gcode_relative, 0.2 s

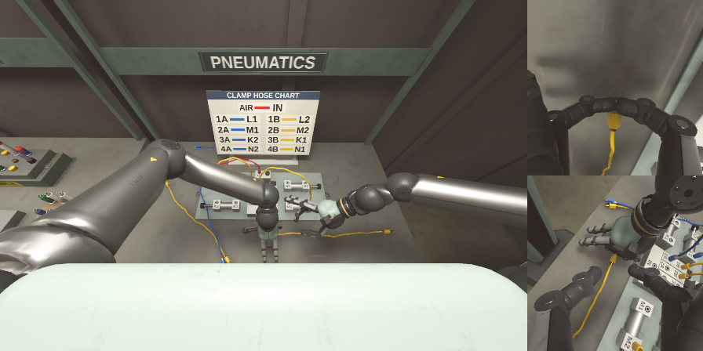R 307 -133 211, -12 72 -68, 81 47 35, 30, tips 0 -24 145, 23 102 129, 0 23 147, -23 99 132. L 313 -22 40, -3 -4 -100, 100 7 -4, 0, tips 0 10 128, 23 -93 137, 0 -7 130, -23 -94 136. Base. Head 0 57. Camera 125 -3 818, 54 0 -84, 0 -100 0

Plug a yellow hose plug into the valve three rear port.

T1 G91 G1 X-2.9 Y17.5 Z-5.2 A0.0 B0.0 C0.0 S29.7
T2 G91 G1 X-4.1 Y-12.7 Z33.5 A-8.0 B-2.8 C5.5 S0.1
T2 M100 (index) 0.0 1.0 1.5
T2 M100 (middle) 0.0 1.1 -0.8
